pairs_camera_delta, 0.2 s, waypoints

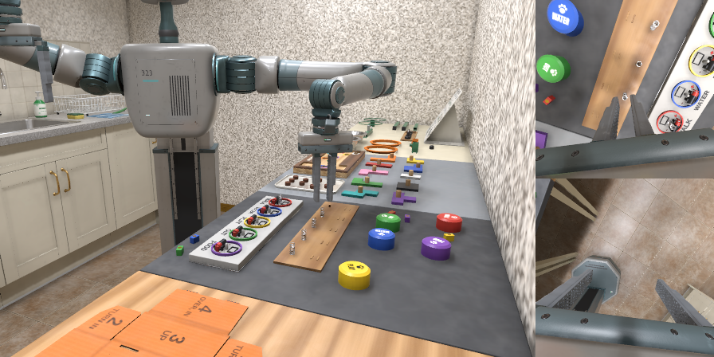R -600 -196 958, 0 96 27, -100 0 0, 128. L 143 46 1026, 0 96 27, -99 4 -12, 23. Base. Camera 387, 0 -96 -27

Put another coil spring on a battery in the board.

R: position x=+0 y=+0 z=+0 rotation rx=-0.1 ry=+0.0 rz=+0.0 | L: position x=-1 y=+18 z=+5 rotation rx=+0.1 ry=+0.1 rz=-0.4 | base forward=+0 left=+0 turn_left=+0.0
